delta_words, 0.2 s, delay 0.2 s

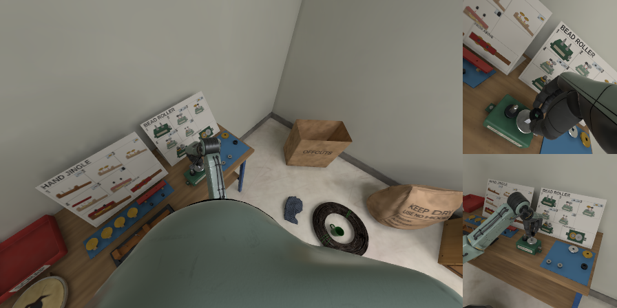R -188 719 444, 1 100 0, -73 0 69, 25, tips 19 31 149, 31 75 150, 8 76 150, -14 51 68. Camera 841, 0 82 57, 100 0 0

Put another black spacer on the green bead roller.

R left 2 down 19 near 1 tipaway 1 ccw 2 close 14t502519495i499491497m499492497r500500500
